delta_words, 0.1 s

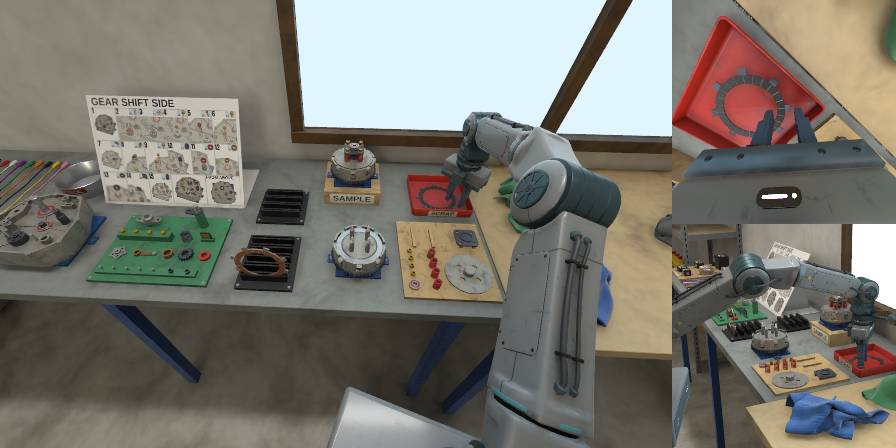R 343 578 650, 0 100 0, 68 0 -74, 29. Base. Head 21 46. Camera 616, 0 72 69, 100 0 0

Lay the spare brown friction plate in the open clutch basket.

R left 13 up 31 near 15 ccw 8 B500500500 E499500
